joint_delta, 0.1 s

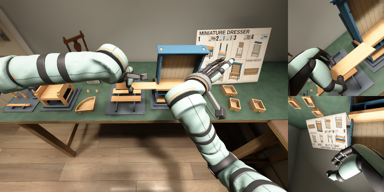R joints 45 12 -25 129 75 125 27, 492 -245 316, 37 -79 48, 78 -2 -63, 21, tips 13 22 105, 18 56 105, 3 56 106. L joints 94 50 -69 114 85 -97 120, 530 41 184, 3 -16 -99, -100 -1 -3, 20, tips 14 -16 91, 14 -60 92, 5 -37 53. Torso joints 187. Base. Camera 183 -1 522, 66 -1 -75, -1 -100 0

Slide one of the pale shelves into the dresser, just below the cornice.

R460560441510522444463496t500504499i500496500m500498499 L493457484485468496542485t500490497i502511496m500500501 B500500500
